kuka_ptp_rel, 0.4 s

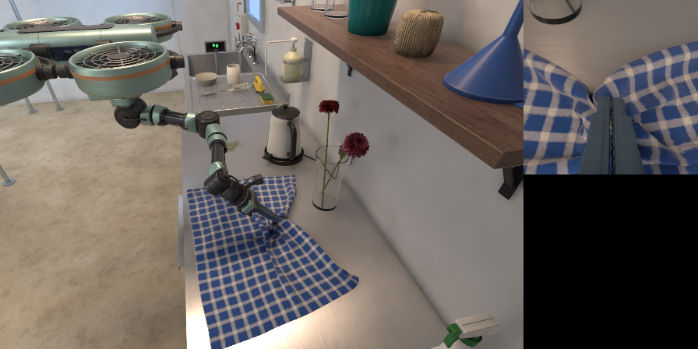R joints 19 87 95 77 138 87 -95, 503 -441 60, 71 -6 -70, -9 -100 0, 2. Torso joints 559. Camera 310 -1120 784, 17 77 -61, 98 -22 -1

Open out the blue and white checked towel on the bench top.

PTP_REL {A1 0.42, A2 -1.93, A3 1.44, A4 2.33, A5 1.43, A6 0.95, A7 -3.32}
GRIP(5.2)
